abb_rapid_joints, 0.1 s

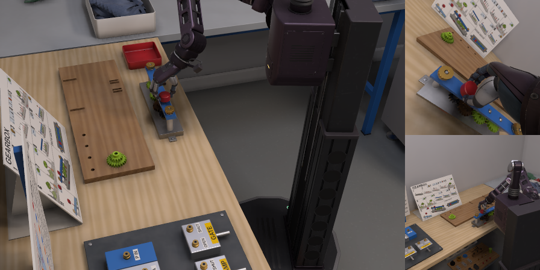R joints 107 27 -126 128 -139 61 -76, 439 -19 110, 0 -1 -100, 96 28 0, 27, tips 13 19 104, 20 59 105, 4 59 105, -8 33 51, -17 33 46. Torso joints 701. Base. Camera 362 1374 1131, -3 -76 -65, -100 1 3
MoveAbsJ [106.6,26.7,-126.2,127.6,-138.5,60.6,-76.4], vmax, fine, tool0;
g_MoveTo 27.2;
Set_thumb [12.8,19.1,104.2];
Set_index [19.9,59.1,105.3];
Set_middle [3.9,58.7,105.1];
Set_ring [-8.3,33.5,51.3];
Set_little [-17.4,33.2,46.4];
Set_torso [700.8];
Set_base [0.0,0.0,0.0];

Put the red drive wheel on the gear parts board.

MoveAbsJ [108.3,27.0,-125.5,128.4,-136.6,60.7,-77.0], vmax, fine, tool0;
g_MoveTo 12.2;
Set_thumb [16.8,55.1,88.2];
Set_index [17.9,39.1,98.3];
Set_middle [4.9,39.7,97.1];
Set_ring [-8.3,33.5,49.3];
Set_little [-17.5,33.2,44.9];
